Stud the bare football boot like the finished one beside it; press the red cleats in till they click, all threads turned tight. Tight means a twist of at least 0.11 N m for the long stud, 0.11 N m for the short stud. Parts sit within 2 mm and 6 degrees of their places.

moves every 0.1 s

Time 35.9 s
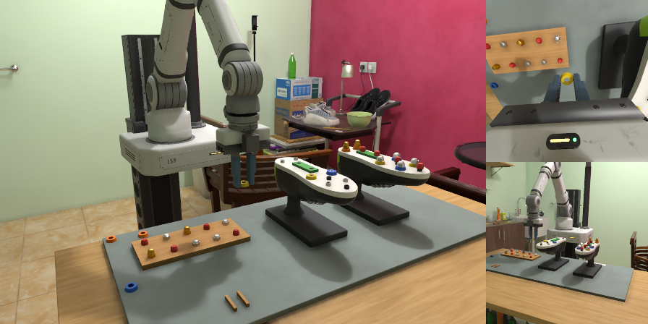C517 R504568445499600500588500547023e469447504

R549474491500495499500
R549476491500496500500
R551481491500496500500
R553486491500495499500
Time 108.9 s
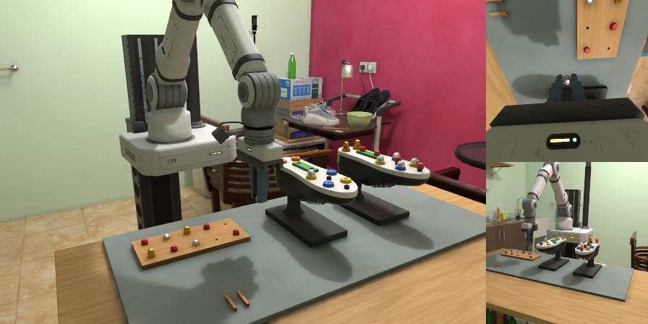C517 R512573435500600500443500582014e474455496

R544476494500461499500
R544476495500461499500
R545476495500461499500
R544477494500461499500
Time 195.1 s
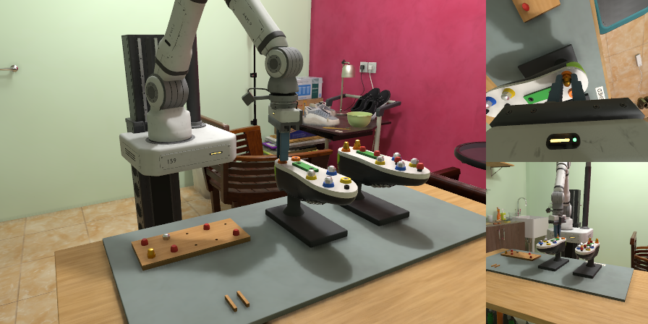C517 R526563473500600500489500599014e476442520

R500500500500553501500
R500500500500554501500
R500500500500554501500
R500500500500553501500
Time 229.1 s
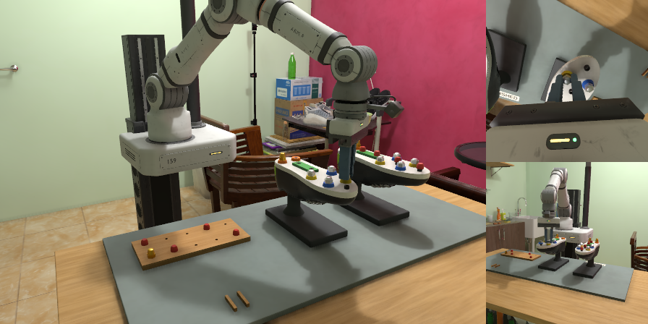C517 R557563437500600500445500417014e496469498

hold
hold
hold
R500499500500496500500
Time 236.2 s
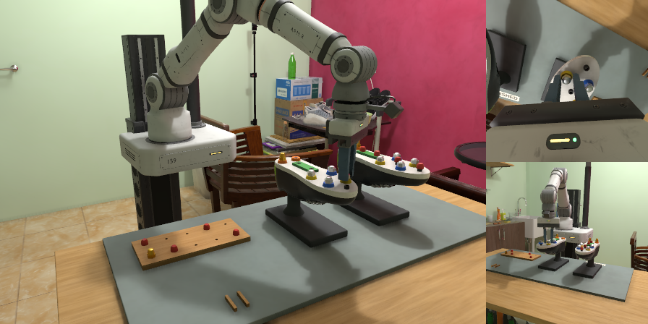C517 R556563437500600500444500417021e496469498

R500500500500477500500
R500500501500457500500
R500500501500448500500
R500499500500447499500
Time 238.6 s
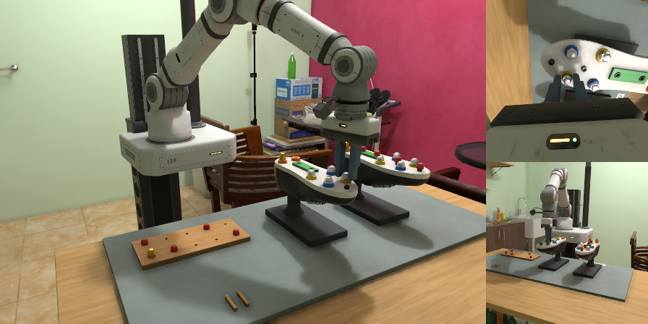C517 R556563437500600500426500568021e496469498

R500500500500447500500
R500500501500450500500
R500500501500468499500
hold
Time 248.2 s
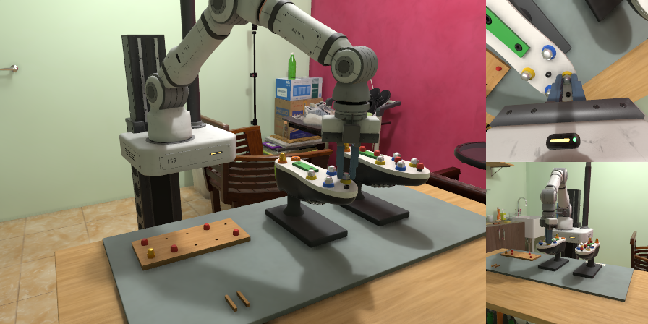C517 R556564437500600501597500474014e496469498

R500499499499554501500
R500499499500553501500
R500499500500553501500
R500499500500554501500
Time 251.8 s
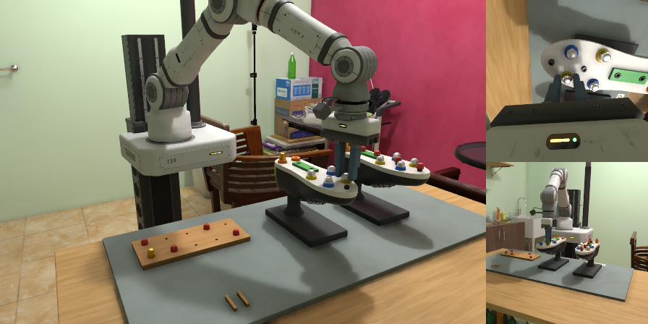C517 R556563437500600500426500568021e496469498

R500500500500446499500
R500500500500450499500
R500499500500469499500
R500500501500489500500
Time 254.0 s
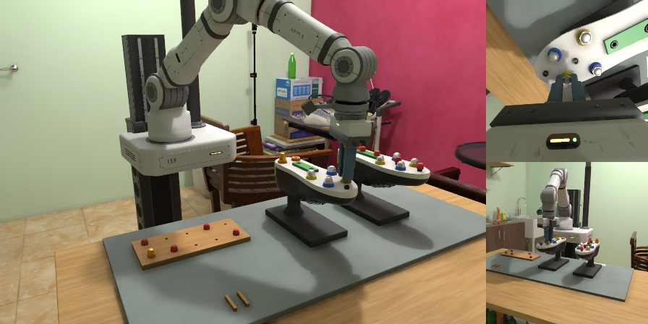C517 R556564437500600500499500600014e496469498

R500499500500552501500
R500499500500552501500
R500499499500552501500
R500499499500552500500
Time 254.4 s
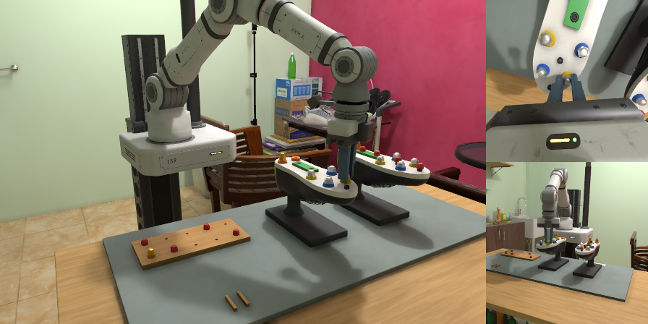C517 R556564437500600500569500572014e496469498

R500499499499552500500
R500499499499552501500
R500499499500552501500
R500499499500552501500
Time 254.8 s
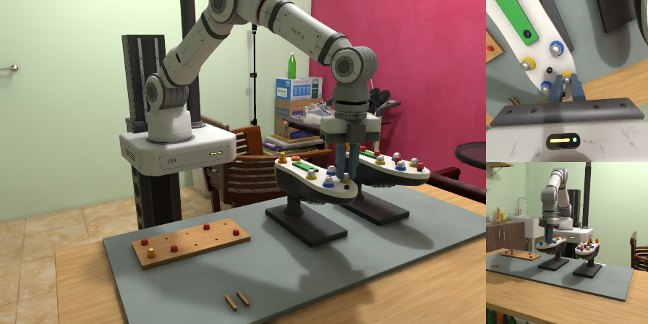C517 R556564437500600500600500502014e496469498

R500499499500552501500
R500499499499552501500
R500499499499551501500
R499499499500541500500
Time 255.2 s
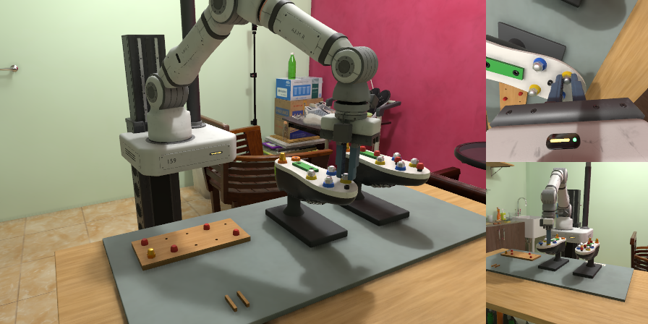C517 R557564437500600500573500431014e496469498

R499499499500528500500
R499499499500519500500
R499499499499512501500
R500499500499507500500
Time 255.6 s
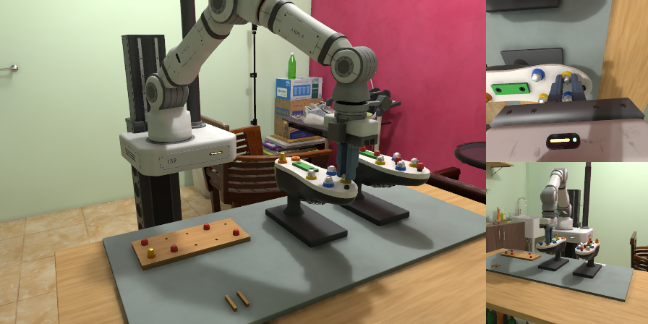C517 R557564437500600500549500413015e496469498

R500499500500503500500
hold
hold
R500499500500501500510
R500499500500501500508
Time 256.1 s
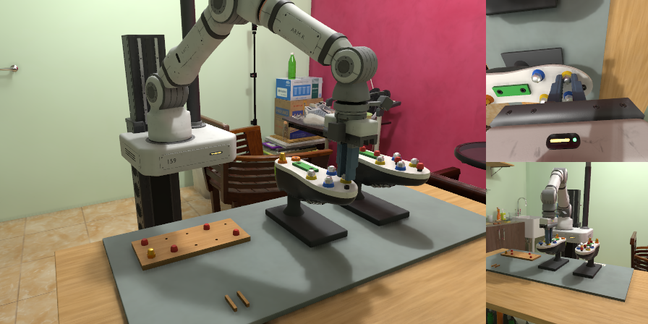C517 R557564437500600500547500412015e496469498

hold
hold
R499500500500500500500
hold
hold
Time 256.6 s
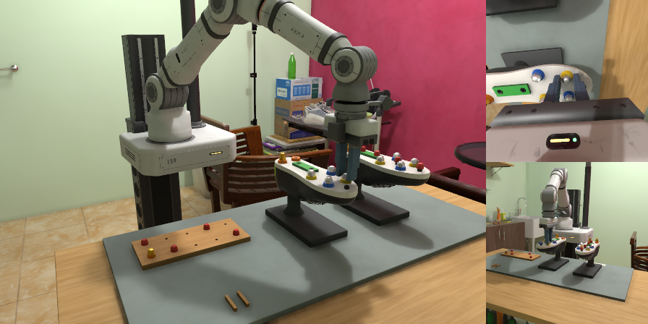C517 R556563437500600500546500411023e496469498

hold
R500493500
R498487500500499500500
R489481499500492500500
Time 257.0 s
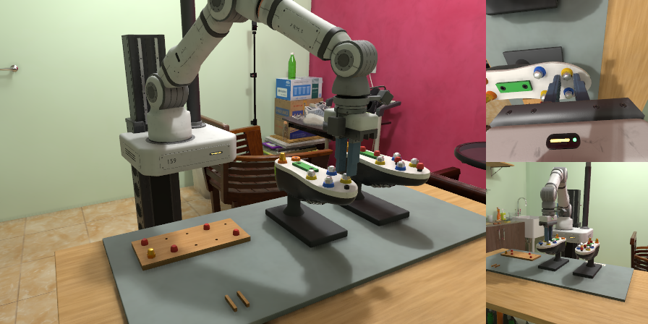C517 R556560437500600500548500412023e495468498

R476481497500483500500
R461490495500475500500
R450503494500469500500
R446511493500466500500
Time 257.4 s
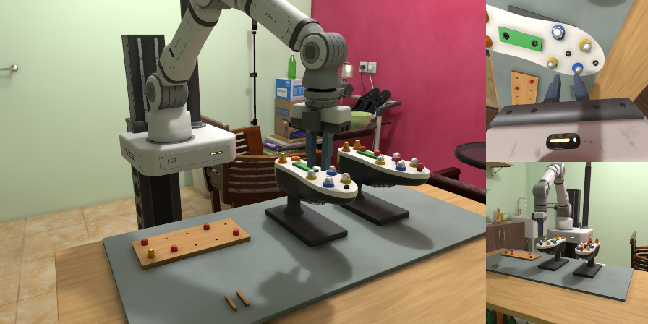C517 R538558434500600500579500438023e486460499

R446514493500465500500
R446514493500465500500
R446514493500465500500
R446515493500465500500
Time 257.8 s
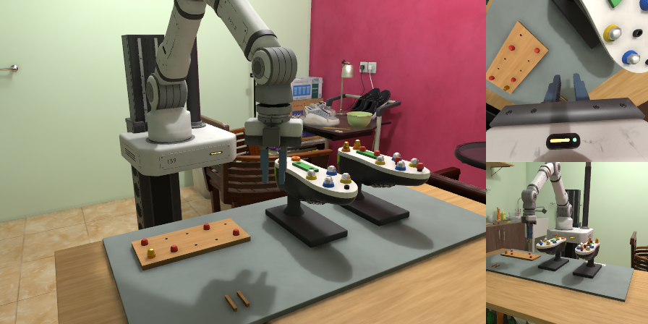C517 R514564430500600500599500486023e475455497

R447515493500465500500
R447515493500465500500
R446514493500465500500
R446514493500465500500
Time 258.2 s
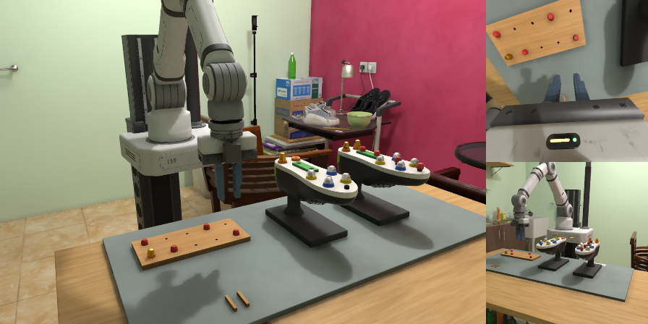C517 R491570426501600500593499538023e465453494

R446514493500465500500
R446515493500465500500
R447516492499465500500
R448519493499465500500
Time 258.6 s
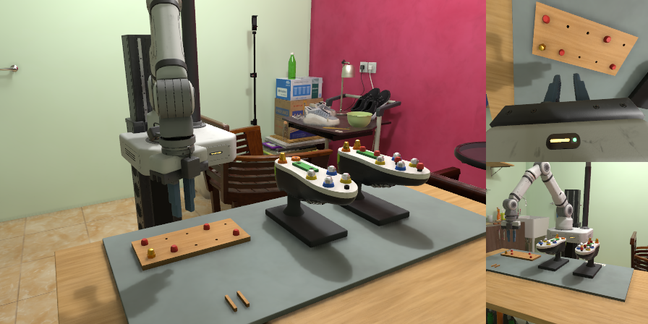C517 R467577422501600500561500579023e454454489

R451522494500465501500
R462526495500465501500
R474528496500466500500
R487524498499473500500
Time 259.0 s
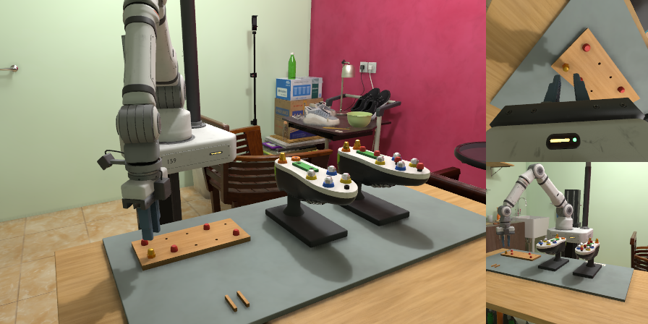C517 R452589420500600501515499599023e446460482

R495517499499482500500
R499509500500491500500
R500503500500497500500
hold
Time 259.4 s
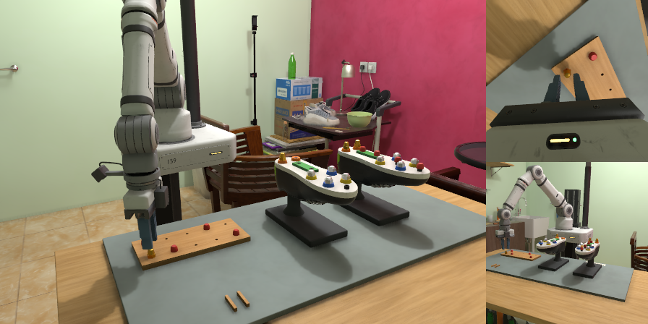C517 R452593420500600500503500600023e446462479

R500500500
hold
hold
R499507501
R499515501
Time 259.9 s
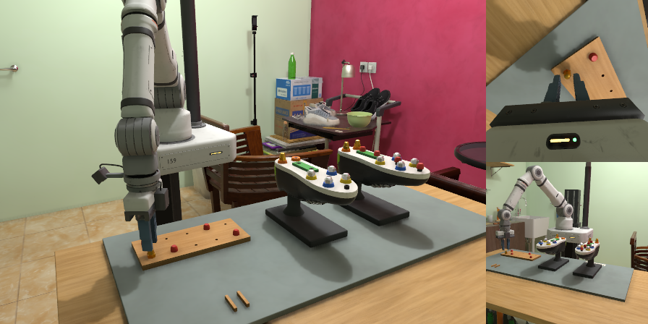C517 R452595420500600500503500600023e446463479

R500516500
R500511500
R500507500
R500505500
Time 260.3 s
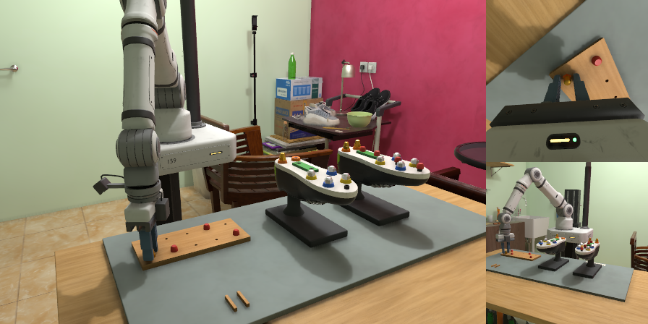C517 R452599420500600500503500600023e446466476

hold
hold
R500500501500501500477
hold
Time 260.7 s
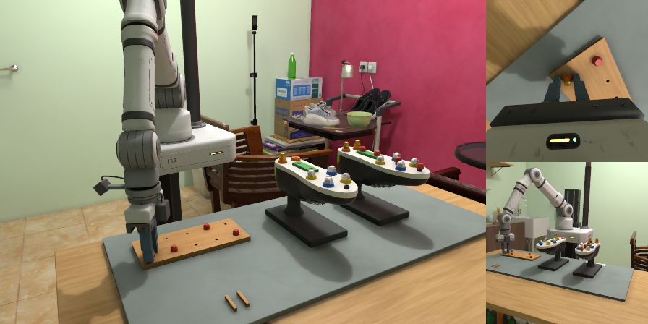C517 R452600420500600500504500600019e446467476

hold
R499499500
hold
hold
hold
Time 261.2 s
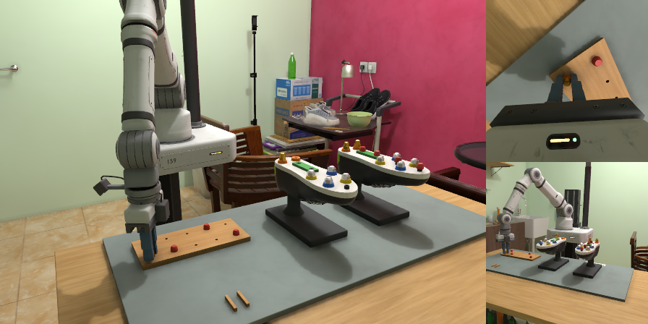C517 R452600420500600500504500600014e446467476

R500493500
R501486500
R505476503
R511470508500498500500
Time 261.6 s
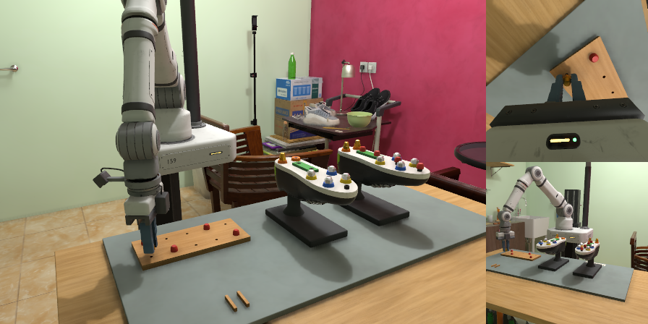C517 R453594420500600500504500600014e446463479

R522468515500490500500
R531471521500481500500
R537475524500472500500
R538478525500465500500
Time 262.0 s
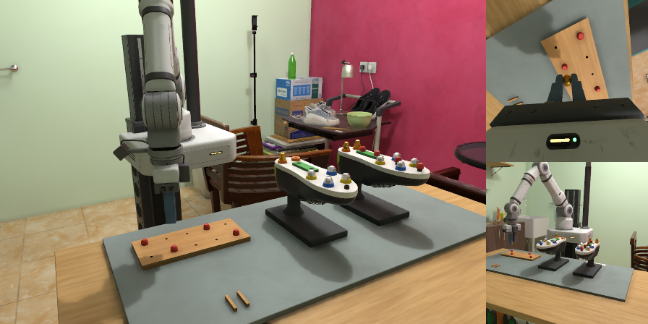C517 R465581429500600500477500597014e452453490

R538479525501461499500
R539479526501461499500
R539479526500461499500
R538478525500461500500
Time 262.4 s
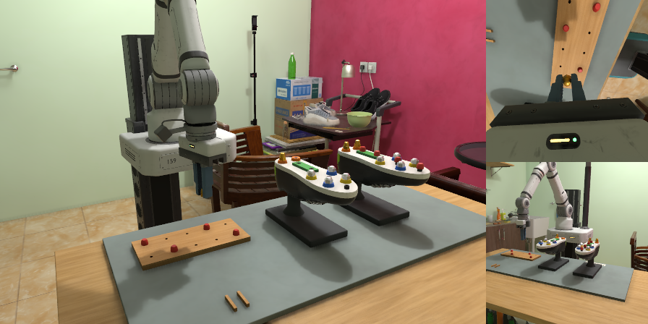C517 R481572440500600500427500568014e459446501

R538478525500461500500
R539479525501461499500
R538479526501461499500
R538479526500462499500
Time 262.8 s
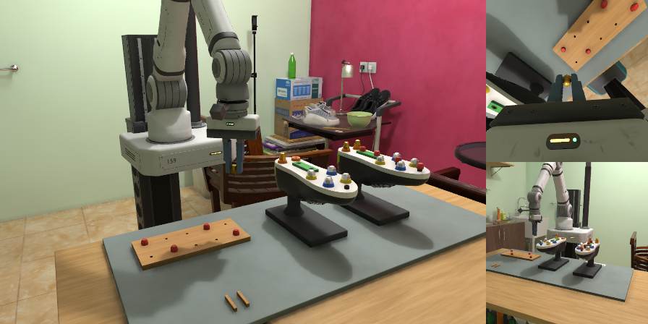C517 R498563452500600500401500515014e464441511

R539480526500470499500
R539482526501479500500
R540484525501489500500
R541486526
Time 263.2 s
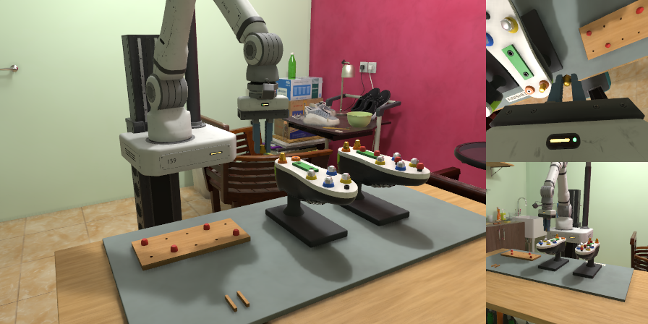C517 R515555464499600500402499481014e468439520

R541489527
R540495526
R533508522
R524519516
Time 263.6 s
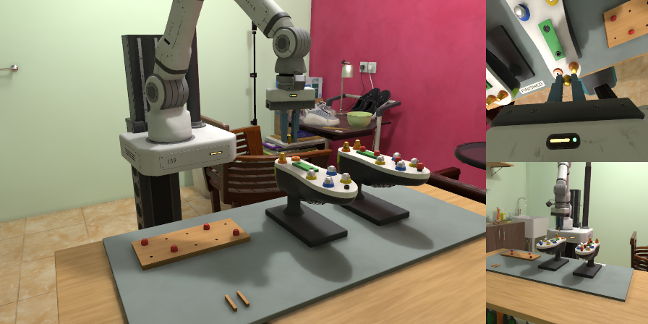C517 R531553475499600500402499481014e474440524

R513520508
R505516503
R501509501
R500504500
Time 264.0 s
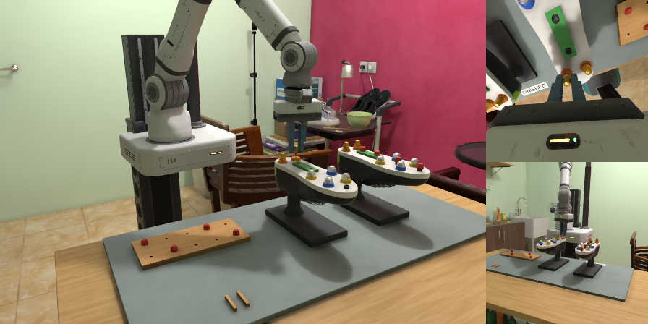C517 R535560478500600501402500482014e479442522

hold
hold
hold
R500502500
R500505501
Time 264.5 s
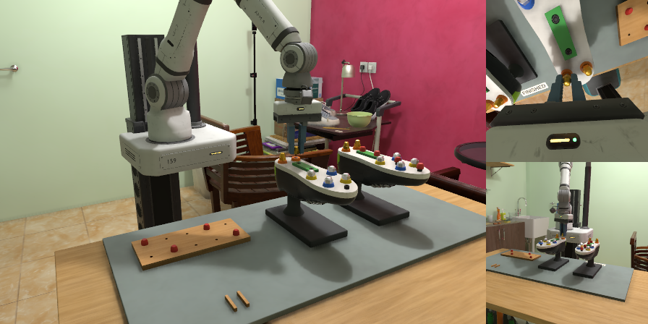C517 R535561478500600500402500481014e479443522

R500506501
R500505500
R500503500
R500503500500504500500
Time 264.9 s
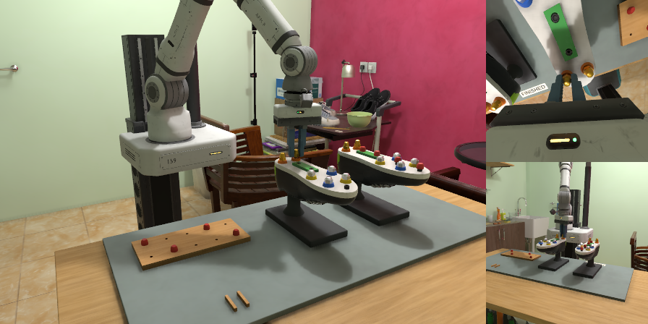C517 R535563478500600500402500481014e480443522

R500503500500522500500
R500503500499542500500
R500503500499552501500
R500503500500554501500
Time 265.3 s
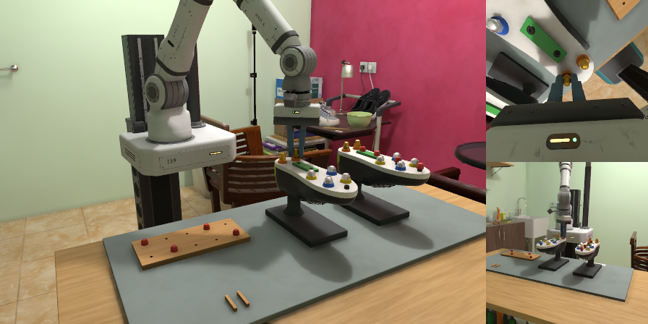C517 R535563478500600500406500533014e480443522

R500503500500555501500
R500503500500555501500
R500503500500554501500
R500503500500554501500
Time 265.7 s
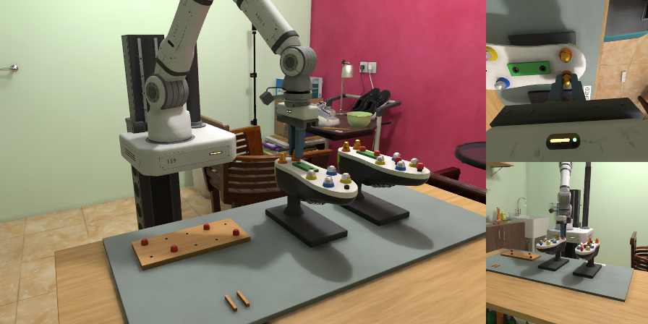C517 R535563478500600500459500591014e480443522

R500503500500555501500
R500503500500555501500
R500503500500554500500
R500503500500554500500
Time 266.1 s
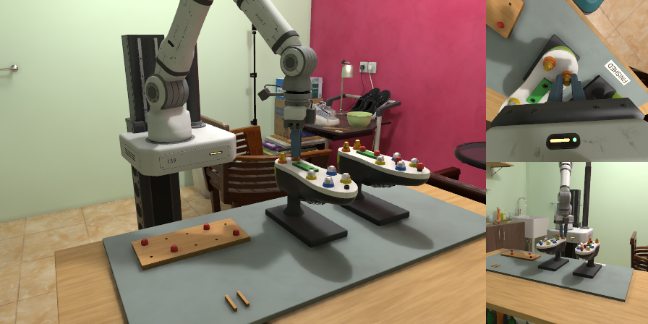C517 R535563478500600500537500593014e480443522

R500503500501554501500
R500503500501555501500
R500503500500555501500
R500503500500554501500
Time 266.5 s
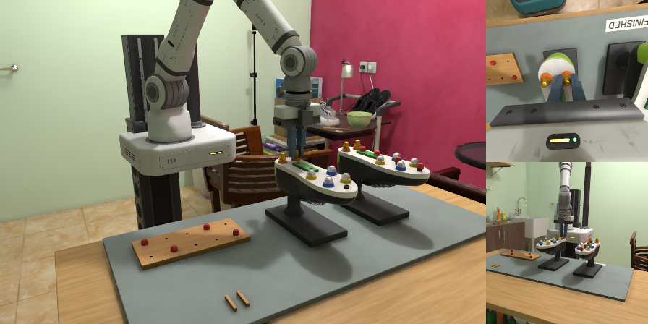C517 R535563478500600500593500537014e480443522

R500503500500554501500
R500503500500555500500
R500503500500555500500
R500503500500554501500
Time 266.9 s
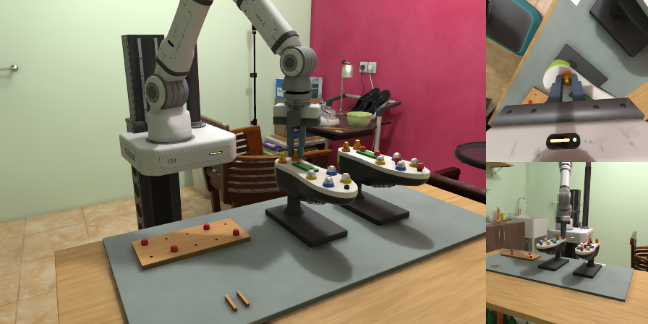C517 R535563478500600500591500458014e480443522

R499503500500554501500
R499503500500554501500
R499503500500554501500
R499503500500555501500
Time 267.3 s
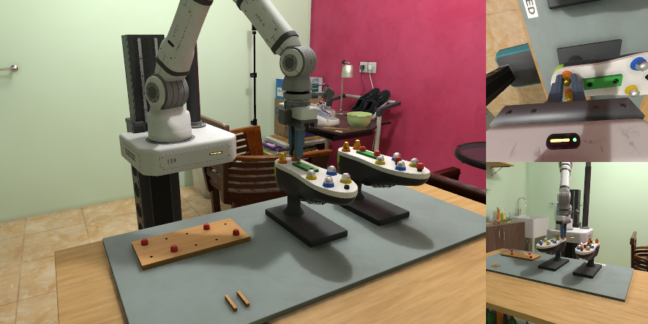C517 R535563478501600500533500406014e480443522

R499503500500555501500
R499502500500552501500
R499502500500538501500
R500502500501523501500
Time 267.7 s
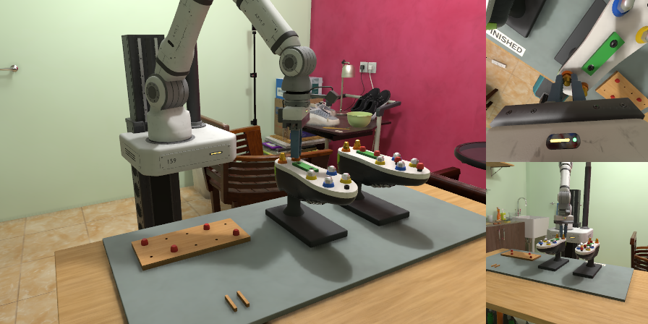C517 R535563478501600500463500407014e480443522

R500502500501511501500
R500502500500504501500
hold
hold
R500502500500500500510
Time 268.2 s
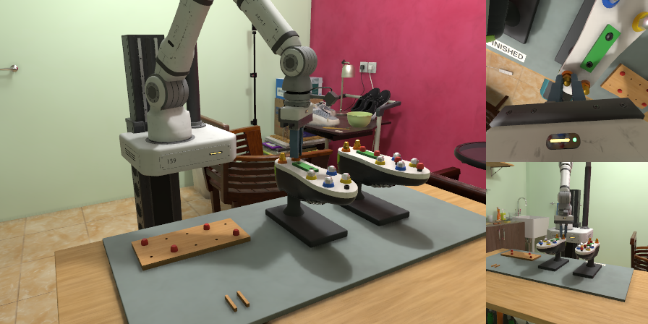C517 R535563478500600500454500411014e480443522

R500502500500500500508
hold
hold
R499499500500497500500
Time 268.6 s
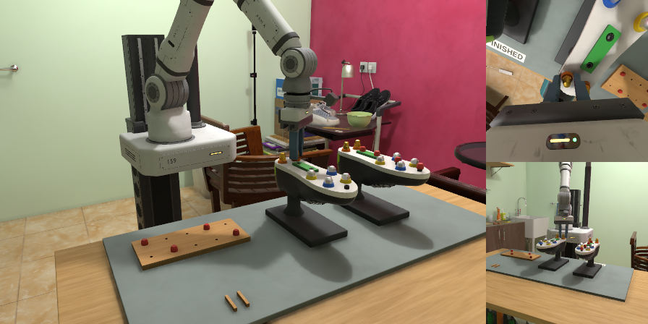C517 R535564478500600500454500411024e480443521

R499499500500478500500
R500500500500457500500
R500500500500448500500
R500499500500447499500
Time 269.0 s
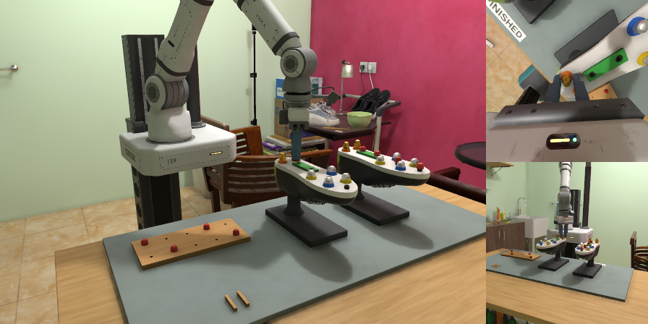C517 R535564478500600500505500400022e480443522

R500499500501447499500
R500500500501447500500
R500500500500447500500
R500500500500446499500
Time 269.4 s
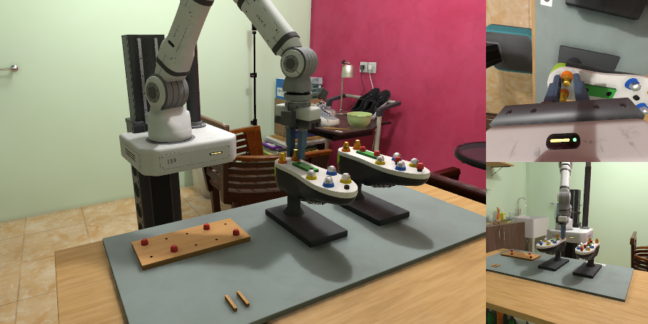C517 R535564478500600500575500434022e480443521

R500500501500446499500
R500500500500447499500
R500500500500447500500
R499500500500446500500
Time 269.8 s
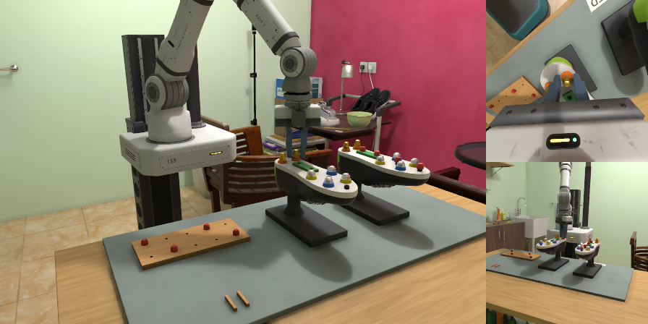C517 R535564478500600500600500509022e480443522

R500500500500446500500
R500500500500447499500
R500500500501447499500
R500499500500447500500
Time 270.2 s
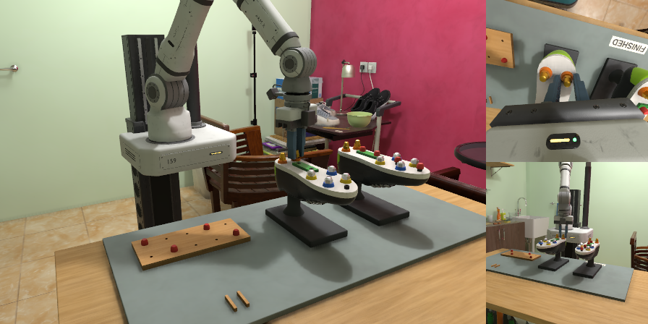C517 R535564478500600500563499578022e480443521

R500500500500446500500
R500500501500446500500
R500500500500447499500
R500499500500447499500
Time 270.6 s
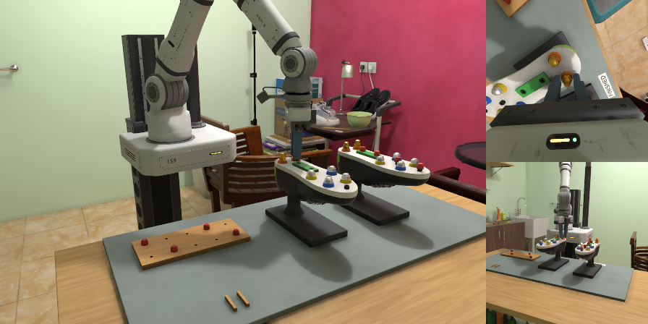C517 R535564478500600500487500599022e480443521

R499500500500446500500
R500500500500446500500
R500500500500447499500
R500500500500447499500
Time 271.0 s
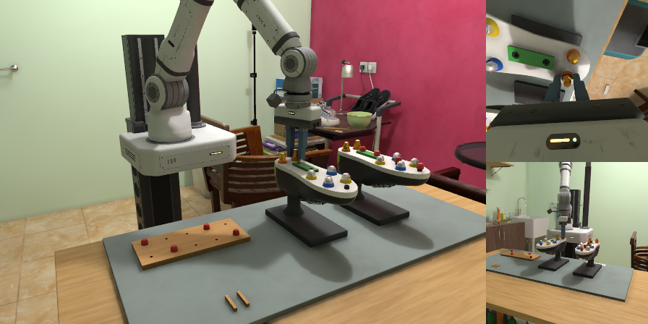C517 R535564478500600500420500559022e480443521

R500499500500446500500
R500500500500450500500
R500500500500469499500
hold
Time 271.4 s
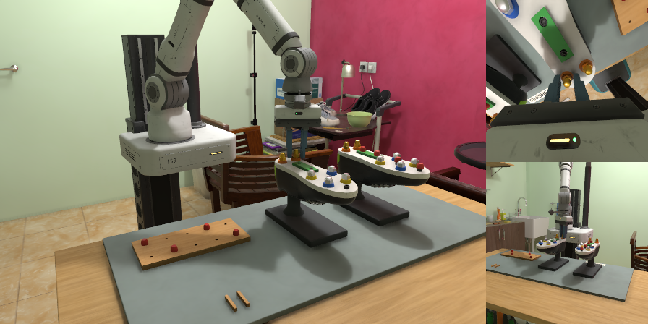C517 R535564478500600500400500497022e480443521

R500499500500499500500
R500500500500500500478
hold
hold
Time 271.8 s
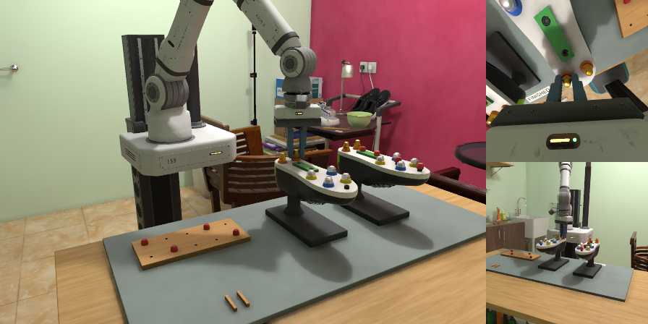C517 R535564478500600500400500495015e480443521

hold
hold
hold
R500500501500522501500
R500500501500545501500
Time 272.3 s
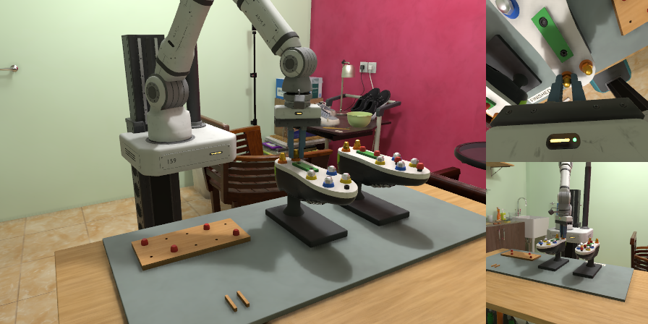C517 R535564478500600500400500508014e480443521

R500500501500553501500
R500499500500553501500
R500499500500554501500
R500499500500554500500
